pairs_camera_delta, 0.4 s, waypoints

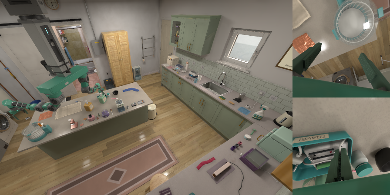R -902 -65 2346, 35 75 57, 60 -64 48, 3. L -1693 254 1499, 4 78 63, -25 62 -75, 104. Base. Camera 2287, -4 -78 -63

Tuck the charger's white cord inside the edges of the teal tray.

R: position x=-15 y=+6 z=-14 rotation rx=-23.1 ry=-5.0 rz=-9.1 grip=-3 | L: position x=+0 y=+0 z=+0 | base forward=-1 left=+0 turn_left=+0.0
